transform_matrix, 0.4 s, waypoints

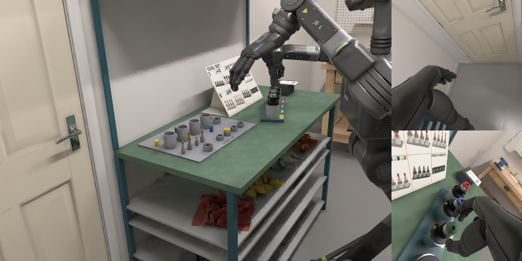R 281 -661 173, 1 -2 -100, -15 -99 2, 46, tips 15 17 124, 24 77 125, 6 78 125, -10 40 66, -22 40 59. L 405 291 423, 0 0 -100, -97 -25 0, 96, tips 15 12 123, 21 -106 124, 4 -106 125, -13 -107 122, -28 -104 102. Base. Camera 437 1245 668, 13 -92 -37, -99 -12 -5
right matrix: 0.989 -0.146 0.006 0.281 -0.146 -0.989 -0.019 -0.661 0.009 0.017 -1.000 0.173; gripper: 0.046; thumb: 0.015 0.017 0.124; index: 0.024 0.077 0.125; middle: 0.006 0.078 0.125; ring: -0.010 0.040 0.066; little: -0.022 0.040 0.059
left matrix: 0.247 -0.969 0.002 0.405 -0.969 -0.247 0.004 0.291 -0.003 -0.003 -1.000 0.423; gripper: 0.096; thumb: 0.015 0.012 0.123; index: 0.021 -0.106 0.124; middle: 0.004 -0.106 0.125; ring: -0.013 -0.107 0.122; little: -0.028 -0.104 0.102
base: 0.000 0.000 0.000

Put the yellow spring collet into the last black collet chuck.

right matrix: 0.989 0.146 0.005 0.367 0.146 -0.989 -0.015 -0.547 0.003 0.016 -1.000 0.153; index: 0.024 0.078 0.125; little: -0.021 0.039 0.060
left matrix: 0.247 -0.969 0.002 0.406 -0.969 -0.247 0.003 0.292 -0.003 -0.002 -1.000 0.422
